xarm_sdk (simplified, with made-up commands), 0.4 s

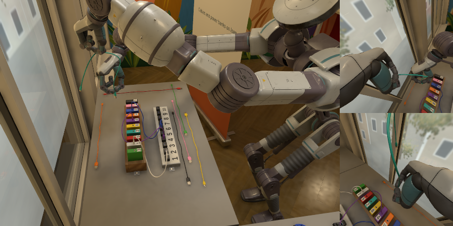R 908 -35 251, -13 37 -92, 92 39 2, 0, tips 24 45 134, 28 67 137, 9 54 81. L 944 40 474, -4 -10 -99, -80 60 -3, 0, tips 24 -49 134, 28 -65 136, 9 -56 79. Base. Camera 811 942 880, -12 -78 -61, -99 15 0
right.set_servo_cartesian([907.8, -34.9, 251.2, 178.5, -22.8, 113.4])
right.set_gripper_position(0)
right.move_thumb(24.0, 45.3, 134.0)
right.move_index(27.9, 66.6, 136.5)
right.move_middle(9.0, 54.2, 80.9)
left.set_servo_cartesian([944.3, 40.0, 473.9, -178.4, -6.2, -126.9])
left.set_gripper_position(0)
left.move_thumb(24.4, -49.3, 134.3)
left.move_index(27.7, -65.3, 135.9)
left.move_middle(9.1, -55.5, 78.6)
base.move(0.0, 0.0, 0.0)

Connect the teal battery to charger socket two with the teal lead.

right.set_servo_cartesian([903.9, -93.6, 316.4, 179.7, -18.1, 108.7])
right.move_thumb(27.8, 70.4, 118.3)
right.move_index(32.7, 42.5, 118.4)
right.move_middle(9.0, 54.8, 79.6)
left.set_servo_cartesian([932.0, 58.8, 445.0, -178.1, -17.1, -114.1])
left.move_thumb(25.4, -60.0, 128.4)
left.move_index(29.7, -55.3, 130.0)
left.move_middle(9.1, -55.1, 79.1)
base.move(0.0, -0.1, 0.0)
